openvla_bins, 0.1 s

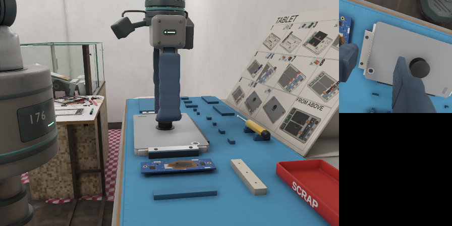R -9 -11 486, -1 96 27, -14 -27 95, 56. Base. Camera 203, 0 -97 -26

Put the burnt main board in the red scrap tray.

127 136 112 136 125 139 112 128 128 128
